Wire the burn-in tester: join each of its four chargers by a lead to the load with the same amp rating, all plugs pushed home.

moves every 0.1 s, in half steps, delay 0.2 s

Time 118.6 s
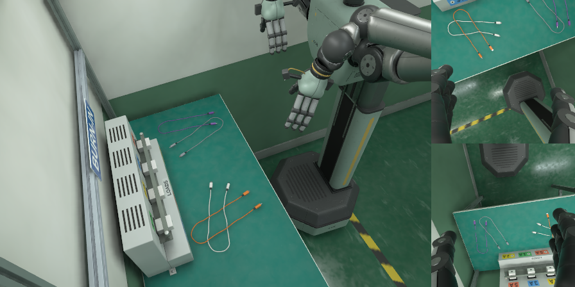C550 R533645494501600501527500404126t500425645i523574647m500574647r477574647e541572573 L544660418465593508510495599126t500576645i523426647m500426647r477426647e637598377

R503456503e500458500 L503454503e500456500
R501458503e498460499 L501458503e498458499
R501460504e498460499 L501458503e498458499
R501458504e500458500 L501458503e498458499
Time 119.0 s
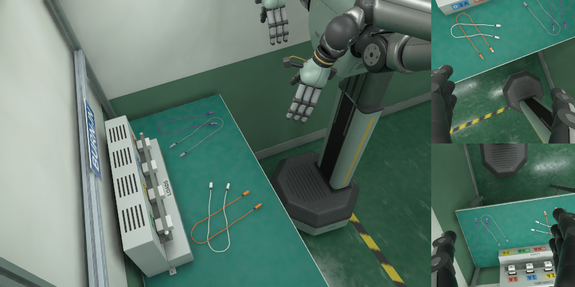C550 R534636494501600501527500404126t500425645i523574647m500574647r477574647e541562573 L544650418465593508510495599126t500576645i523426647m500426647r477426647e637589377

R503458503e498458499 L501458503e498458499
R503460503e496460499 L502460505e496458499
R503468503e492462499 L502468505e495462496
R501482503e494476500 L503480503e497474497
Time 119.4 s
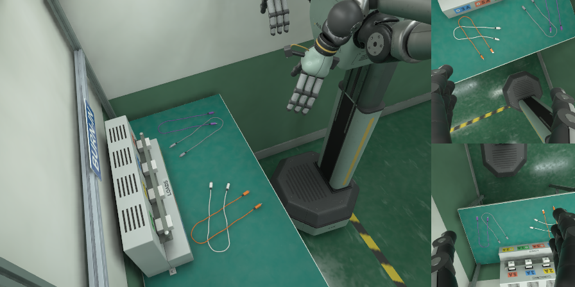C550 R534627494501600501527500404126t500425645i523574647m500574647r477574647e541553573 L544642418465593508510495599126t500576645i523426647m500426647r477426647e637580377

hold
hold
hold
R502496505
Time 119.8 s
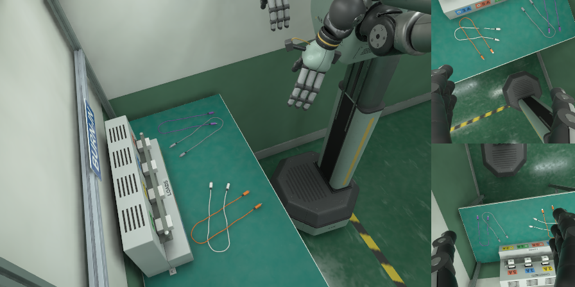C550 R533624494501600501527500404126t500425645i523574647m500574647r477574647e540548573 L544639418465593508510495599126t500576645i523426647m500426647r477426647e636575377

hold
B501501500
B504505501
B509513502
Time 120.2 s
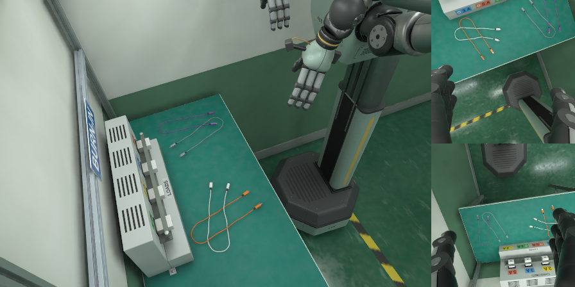C550 R534624494501600501527500404126t500425645i523574647m500574647r477574647e540548573 L544638418465593508510495599126t500576645i523426647m500426647r477426647e636575377

B515522503
B521530504
B526536505
B531543506
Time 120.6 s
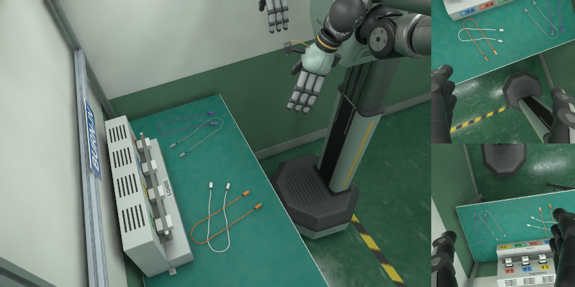C550 R531624488501600500528500404126t500425645i523574647m500574647r477574647e538548566 L542638412465593507509496599126t500576645i523426647m500426647r477426647e635575371

B534548506
R503498499 B536551506
B537553507
B539556508
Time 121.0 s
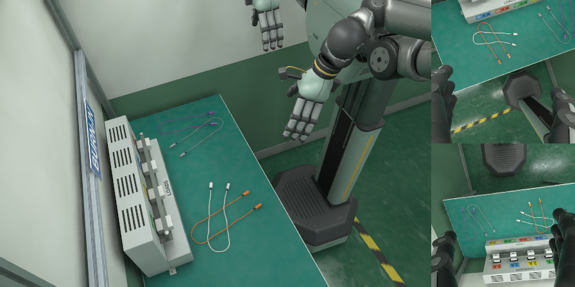C550 R523624462501600501529500404126t500425645i523574647m500574647r477574647e529548544 L535638387465593507508495600126t500576645i523426647m500426647r477426647e630575350

B540557508
B539554507
B537552507
B535550507
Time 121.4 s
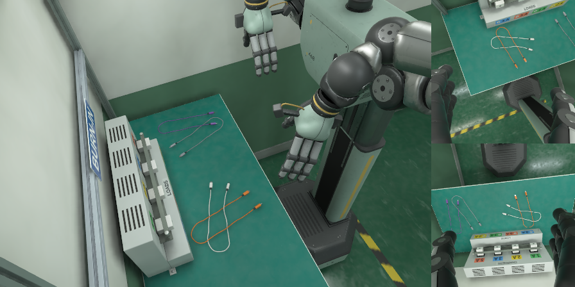C550 R515624432501600501532501405126t500425645i523574647m500574647r477574647e519548515 L529638357465593507505495600126t500576645i523426647m500426647r477426647e624575323

B531544506
B527538505
B522531504
B517524503
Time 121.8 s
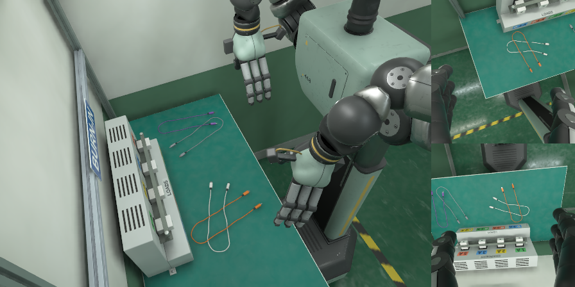C550 R508624406501600501533501406126t500425645i523574647m500574647r477574647e510548488 L523639331465593506504495600126t500576645i523426647m500426647r477426647e619575299

B511516502
B505508501
hold
hold
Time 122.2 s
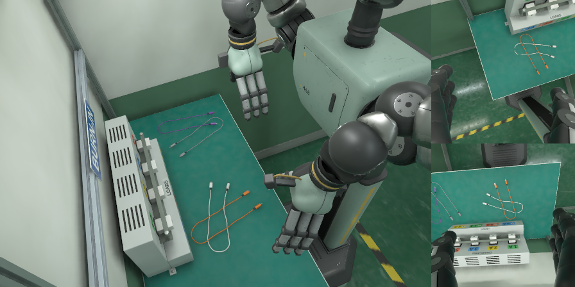C550 R505624394501600501534501406126t500425645i523574647m500574647r477574647e506548475 L521639320465593506503495600126t500576645i523426647m500426647r477426647e616575286

hold
hold
hold
hold
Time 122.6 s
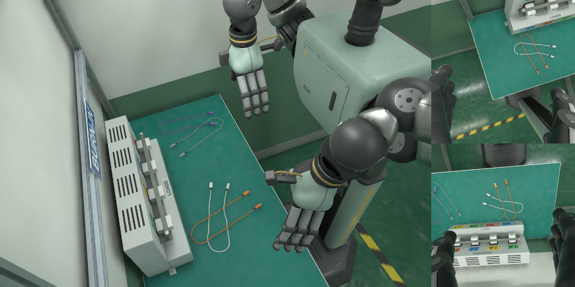C550 R505623396501600500534500406126t500425645i523574647m500574647r477574647e506548474 L521638321465593505503495600126t500576645i523426647m500426647r477426647e616575286

hold
hold
hold
hold
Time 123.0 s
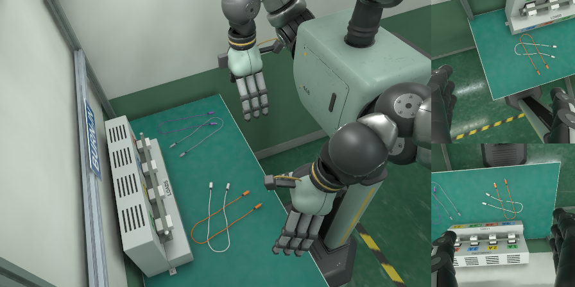C550 R505624394501600501534501406126t500425645i523574647m500574647r477574647e506548474 L521639320465593506503495600126t500576645i523426647m500426647r477426647e616575286

Ri500503499r500503499
Ri500512495r500512495
Ri500518491r500518491
Ri500518490r500518490
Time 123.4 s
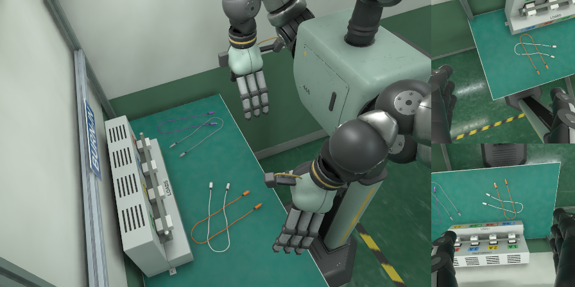C550 R505624395501600501534500406126t500425645i523575646m500574647r477575646e506548474 L521638320465593505503495600126t500576645i523426647m500426647r477426647e616575286

Ri500518487r500518487
Ri500513490r500513490
hold
Ri500504496r500504496
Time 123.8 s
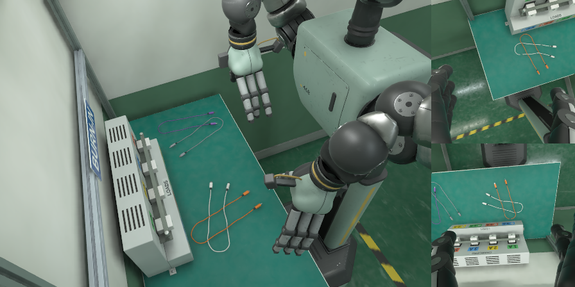C550 R505624395501600501534501406126t500424645i523596635m500574647r477596635e506548474 L521638320465593506503495600126t500576645i523426647m500426647r477426647e616575286

R501500503t500501500
R499514504500488500500t500504500i500501499m500496500r500501499
R495532507498470499500t500508500m500493500
R492548512497454497500t500510500m500490500
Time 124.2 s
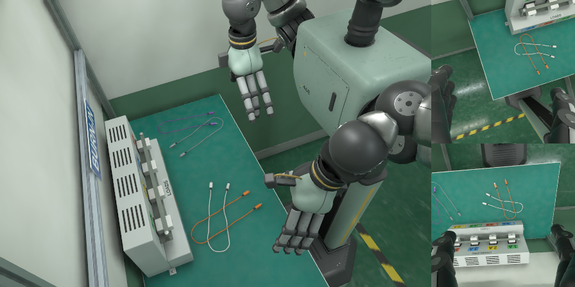C550 R505624395501600501535500406126t500425645i523602630m500574647r477602630e506548474 L521638320465593505503495600126t500576645i523426647m500426647r477426647e616575286

R491558514497444497500t500511500m500489500
R489564513496440499500t500509500m500489500e474520508
R490564511496438499500t500508500m500489500e477518505
R492564512496438499500t500506499m500489499e476520502
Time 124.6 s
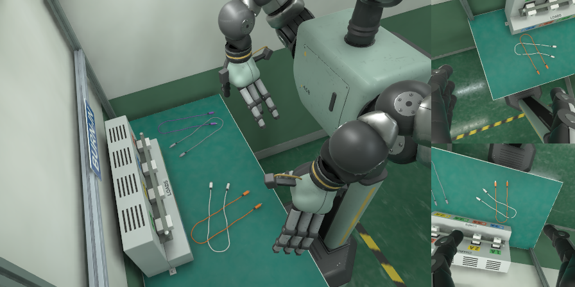C550 R503635396503600500566498425108t500436645i523603629m500561647r477603629e500552475 L521638320465593506503495600126t500576645i523426647m500426647r477426647e616575286

R492564512496438499500t500506499m500489499e475520500
R489566513496438501500t500506500m500489498
R489566513496438501500t500507500m500489494
R489564513496438501500t500508500m500489490
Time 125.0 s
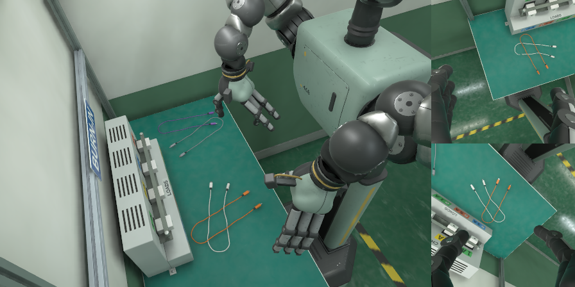C550 R501650398505600499593495463087t500443645i523603629m500548646r477603629e495556476 L521638320465593506503495600126t500576645i523426647m500426647r477426647e616575286

R489562513497438501500t500509499m500489486e477518486
R492562512498438499500t500509496m500490489e479518480
R492564510498438499500t500510493m500490494e478520479
R492564510497438501500t500509491m500490498
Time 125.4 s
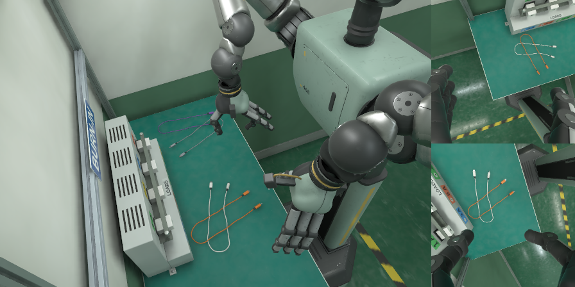C550 R498664401505600499599495509064t500451645i523603629m500533634r477603629e490561474 L521638320465593505503495600126t500576645i523426647m500426647r477426647e616575286

R492564512497438501500t500510488m500489500
R490564511497438501500t500510489m500495500
R489564513497438501500t500509493m500495500e479524474
R489562513498440499500t500508497m500498500e483524471
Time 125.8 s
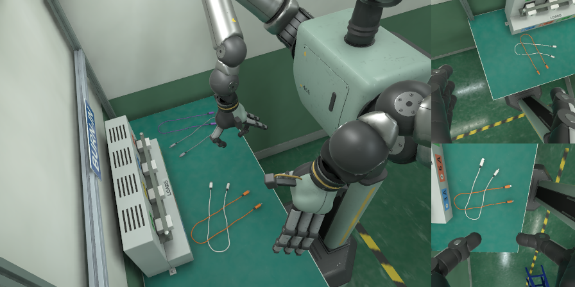C550 R496678403506600500585495553040t500464634i523603629m500522631r477603629e484566469 L521638320465593506503495600126t500576645i523426647m500426647r477426647e616575286

R492562512500438500500t500506500
R492562510500438500500t500506500
R490564511500438500500t500507500e465554479
R490564511498438499500t500505500e462564487
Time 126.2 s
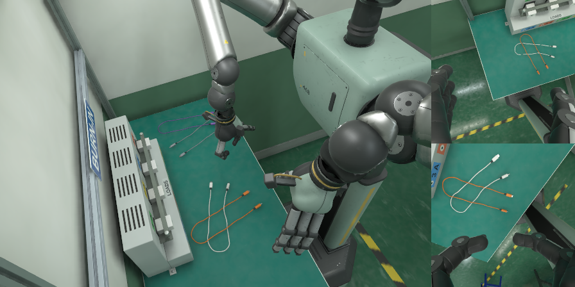C550 R493693405506600503552495585029t500473629i523603629m500519631r477603629e480571463 L521638320465593505503495600126t500576645i523426647m500426647r477426647e616575286

R490562511499438497500t500502500e465566490
R489562513501438498500t500501499i500498502m500495498r500498502e475554481
R492560512501438498500t500501500i500499500m500499500r500499500e477556481
R492560510501438498500i500499500m500501500r500499500e475566487
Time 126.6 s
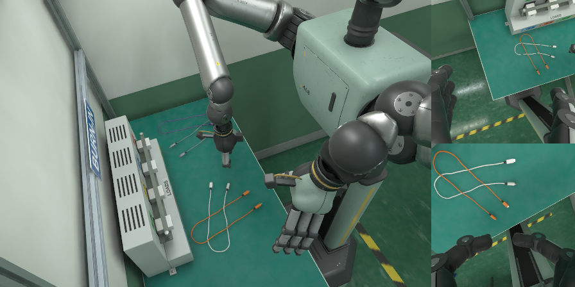C550 R491707406507600505508494600024t500477629i523603629m500519631r477603629e473583459 L521638320465593505503495600126t500576645i523426647m500426647r477426647e616575286

R490560509501440496500t500502500i500501499m500502501r500501499e475572491
R490562511501438496500t500501500e480568491
R490560511501438496500e485562488
R492560512501438496500e490560486
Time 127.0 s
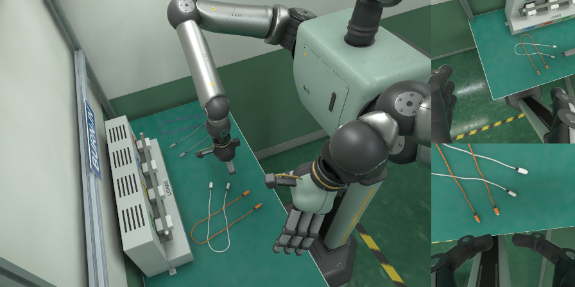C550 R488720408506599509462494592022t500479629i523602629m500519631r477602629e468597456 L521638320465593505503495600126t500576645i523426647m500426647r477426647e616575286

R492560512502438494500e490566492
R490560511502438494500e490580503
R490560509502438494500e492580506
R494560513503442492500e497560490
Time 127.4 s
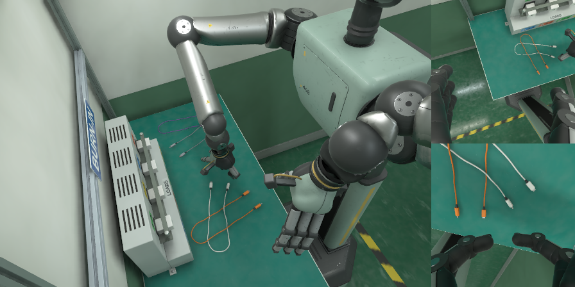C550 R486734410505599513424495565022t500479629i523603629m500519631r477603629e465611454 L521638320465593505503495600126t500576645i523426647m500426647r477426647e616575286

R496560511503444492500e503542473
R497574514501462496500
R499586515500484500500e506572496
R502582518e507578509
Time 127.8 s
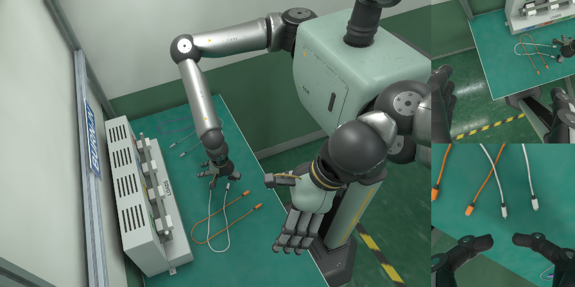C550 R485748412504598517404499528022t500479629i523603629m500519631r477603629e464624452 L521638320465593505503495600126t500576645i523426647m500426647r477426647e616575286

R503560516e508558507
R500534511
hold
hold
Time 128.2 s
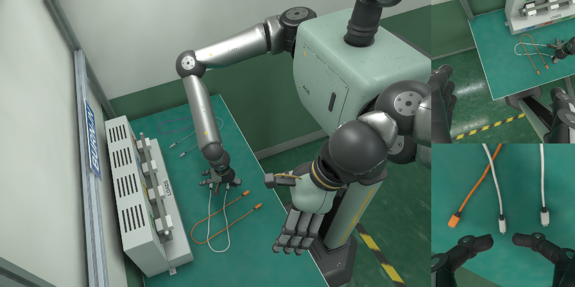C550 R485763415504598518403499524022t500479629i523603629m500519631r477603629e466638452 L521638320465593505503495600126t500576645i523426647m500426647r477426647e616575286

R502498501
hold
hold
R501498503
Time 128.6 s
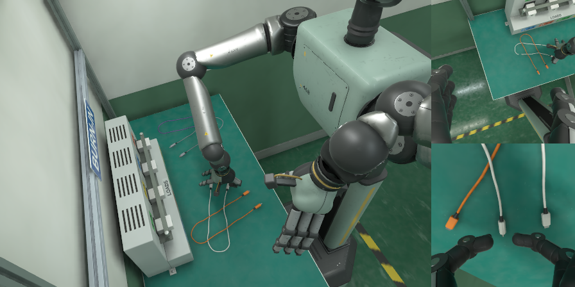C550 R485764415503598518403499524022t500479629i523603629m500519631r477603629e466639453 L521638320465593506503495600126t500576645i523426647m500426647r477426647e616575285

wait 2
R502516505
R506534508
R505542510
R502542511502500501500t500502500m500498500
R503534510t500505500m500495500
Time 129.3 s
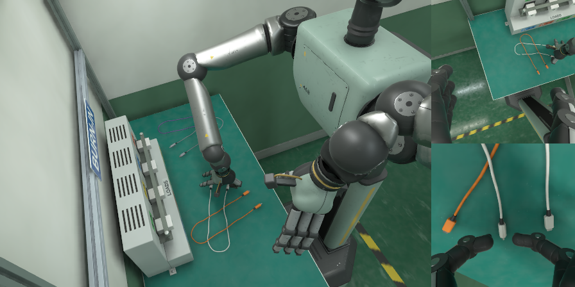C550 R485767416503598518403499525022t500479629i523603629m500519631r477603629e466642452 L521638320465593506503495600126t500576645i523426647m500426647r477426647e616575286

R502522507t500505500m500495500
R502510505t500505500m500495500
Rm500495500
Rm500495500
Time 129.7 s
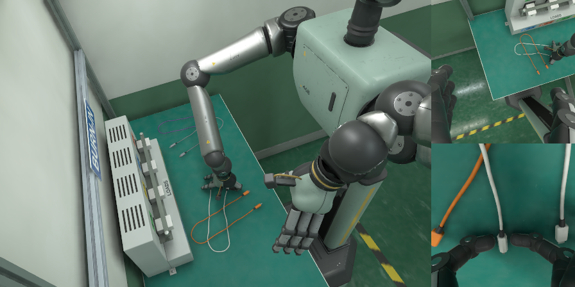C550 R485774417503598519403499524016t500482629i523603629m500516631r477603629e468647451 L521638320465593505503495600126t500576645i523426647m500426647r477426647e616575286

Rt500503500m500495500
Rm500495500
Rt500499500m500499500
R501502504t500505497i500496503m500490494r500497503
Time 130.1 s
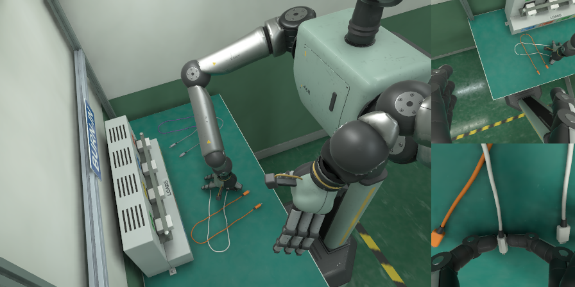C550 R486774417503598518403499524009t500484628i523603628m500511630r477603629e468647451 L521638320465593506503495600126t500576645i523426647m500426647r477426647e616575286

R501486504500502500500t500511493i500494505m500481487r500494505
R501466503499510502500t500516490i500494505m500476481r500494505
R498452495499530508500i500494505m500478483r500494505
R498450489498552512500t500515492i500494505m500478485r500494505 L503498503
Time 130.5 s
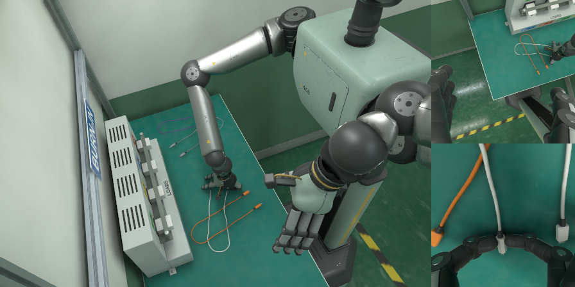C550 R485774417503598518403498525006t500485627i523601630m500508629r477601631e468646452 L521638320465593506503495600126t500576645i523426647m500426647r477426647e616575286

R494458481497560514500t500512494i500494505m500482488r500494505
R491468476499562515500t500513493i500493505m500479486r500493505
R489478471500564513500t500514491i500493504m500477483
R490484469500564511500t500515490i500493504m500475481
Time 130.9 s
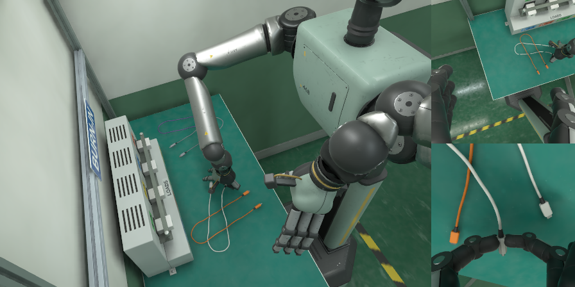C550 R485764415501599516417492555004t500487627i523594636m500509630r477594636e466642455 L521638320465593506503495600126t500576645i523426647m500426647r477426647e616575285

R489488471501564509500i500493504r500497502
R489492471502564507500i500493504r500497502
R489494471503564503500i500493504
R488494473504564499500
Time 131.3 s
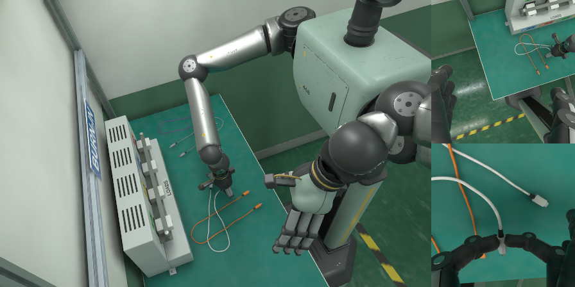C550 R482760408501599516452486587004t500487627i523586641m500508630r477589640e467644453 L521638320465593506503495600126t500576645i523426647m500426647r477426647e616575286

R488494473508564496500
R490496473511562493500
R490496473514562490500e510498453
R490496475515562488500e509484444
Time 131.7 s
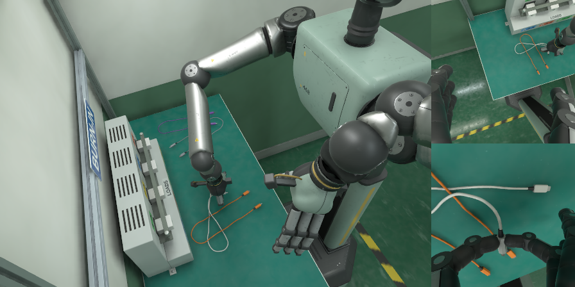C550 R479759401509598518498482598004t500487627i523580645m500508630r477586642e468647449 L521638320465593505503495600126t500576645i523426647m500426647r477426647e616575286

R488494475515560488500e513492450
R489496477514562490500e516506461
R489496477512562491500e512510470
R489496477509562493500e510514484
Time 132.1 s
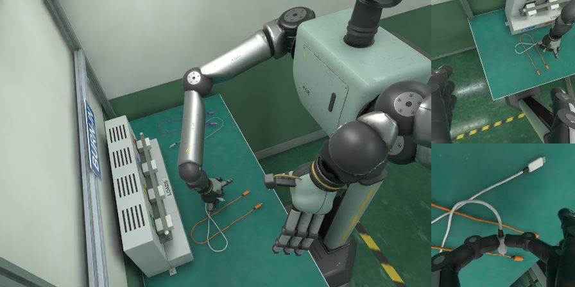C550 R477758395526594521540470586004t500487627i523579645m500508630r477586642e471646439 L521638320465593505503495600126t500576645i523426647m500426647r477426647e616575286

R490496480507562492500e506512494
R490496480507564492500e504510499
R489494477505562491500e502514507
R489496477505564491500
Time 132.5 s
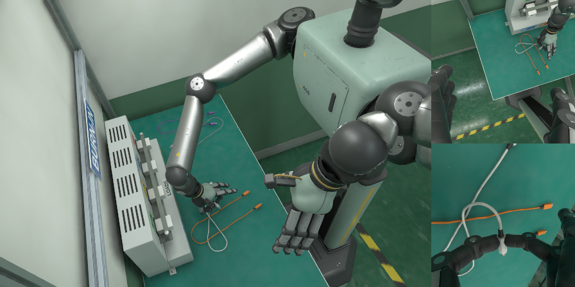C550 R475758389540591512573460556004t500487627i523579645m500508630r477586642e473649436 L521638320465593505503495600126t500576645i523426647m500426647r477426647e616575286

R491496478503564491500
R491494478501562490500
R489494477500562489500
R489496477498562489500
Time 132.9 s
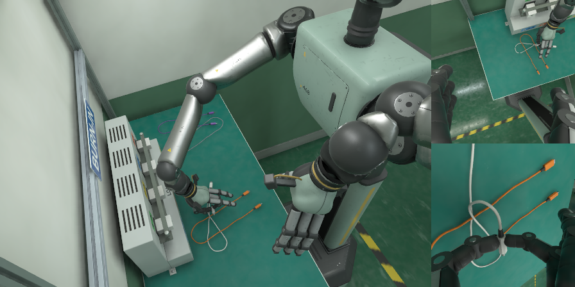C550 R473757383548588495587453515004t500487627i523579645m500508630r477586642e473653440 L521638320465593506503495600126t500576645i523426647m500426647r477426647e616575286

R489498477498564489500
R490498475497564490500
R488500475494564492500
R486502474493564491500
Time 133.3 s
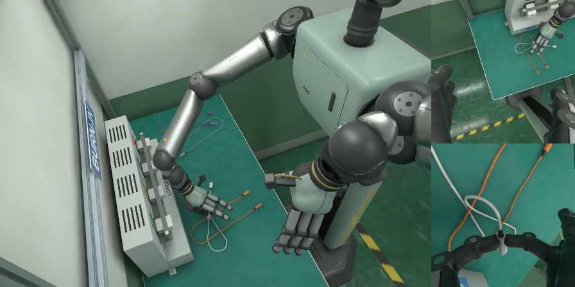C550 R470757377548583472580446474004t500487627i523579645m500508630r477586642e472659452 L521638320465593506503495600126t500576645i523426647m500426647r477426647e617575286

R484508473493564491500
R482512473490562492500
R477524475489564494500
R474530478489558494500
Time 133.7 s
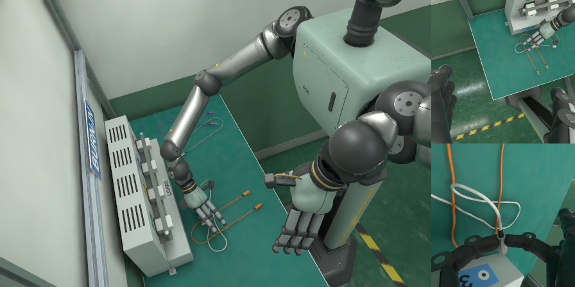C550 R467757370534579449555439443004t500487627i523579645m500508630r477586642e477668467 L521638320465593506503495600126t500576645i523426647m500426647r477426647e617575285

R470524483492538497500
R469512487496518501500
R478504490t500514492i500499500m500477483
Rt500510494i500498501m500482487r500499500
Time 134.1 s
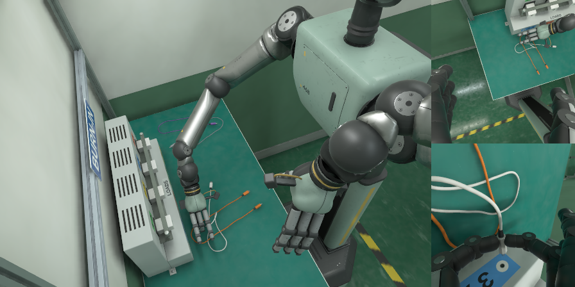C550 R461763365514574435527434430004t500487627i523579645m500508630r477586642e484678473 L521638320465593505503495600126t500576645i523426647m500426647r477426647e616575285

Rt500507497i500497501m500487492r500498501
Rt500506497m500488493
Ri500499500r500497501
Rr500498501
